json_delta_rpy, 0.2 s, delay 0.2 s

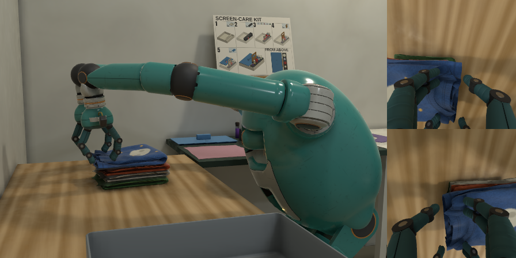R 622 -161 100, -12 2 -99, -98 -14 12, 44, tips 0 -31 146, 12 30 147, -12 30 147. L 605 -39 99, -11 -5 -99, 99 13 -11, 44, tips 0 31 146, 12 -30 147, -12 -30 147. Base. Camera 667 1210 357, -26 -96 -14, -97 26 0

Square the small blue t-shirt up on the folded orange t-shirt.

{"right": {"position": {"x": 0.7, "y": 0.6, "z": 1.3}, "rotation": {"roll": 0.8, "pitch": -4.6, "yaw": -0.3}, "grip": 0.40}, "left": {"position": {"x": 0.6, "y": -0.2, "z": 2.4}, "rotation": {"roll": 0.6, "pitch": -4.8, "yaw": 0.5}, "grip": 0.40}}
